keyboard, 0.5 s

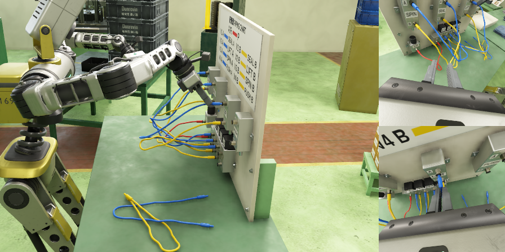R 75 442 1247, 60 79 7, 11 0 -99, 5. L -163 477 1663, 66 52 -54, -64 1 -77, 25. Base. Camera 758, 1 39 92, 100 -3 0

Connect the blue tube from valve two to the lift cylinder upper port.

R> d13 r1 l1 x5
